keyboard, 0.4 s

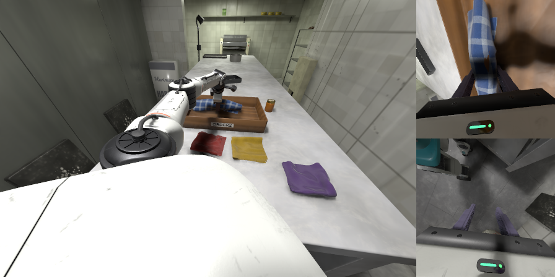R 323 313 -271, 0 100 0, 95 0 31, 61. L 68 391 866, 7 81 58, -10 58 -81, 61. Base. Head 72 38. Camera 442, 0 62 79, 100 0 0

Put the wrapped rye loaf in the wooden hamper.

L> d1 f5 s1 x7
